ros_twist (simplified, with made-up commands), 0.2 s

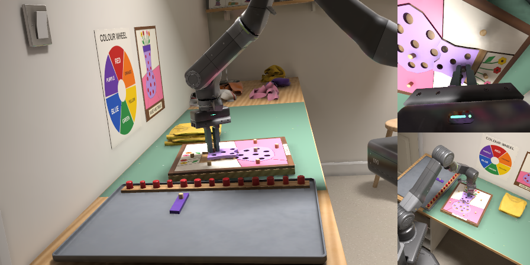R 536 -360 56, 0 -1 -100, 97 23 0, 11. Base. Camera 733 960 420, -12 -97 -23, -98 14 -10

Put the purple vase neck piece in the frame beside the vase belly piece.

twist: {linear: {x: 0.001, y: 0.003, z: -0.031}, angular: {x: 0.00, y: 0.00, z: 0.00}}
gripper: {position: 0.007}
cmd_vel: {linear: {x: 0.000, y: 0.000}, angular: {z: 0.00}}
